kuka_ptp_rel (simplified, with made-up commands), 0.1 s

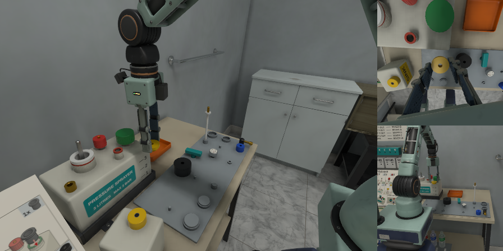R joints 6 27 7 97 -4 57 -15, 531 -9 948, -1 -1 -100, 30 -95 1, 44. Torso joints 313. Base. Camera 224 315 1232, 44 -76 -47, -86 -51 3

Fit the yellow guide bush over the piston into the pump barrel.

PTP_REL {A1 -1.78, A2 1.50, A3 0.55, A4 -4.75, A5 -0.25, A6 3.29, A7 0.92}
GRIP(37.3)
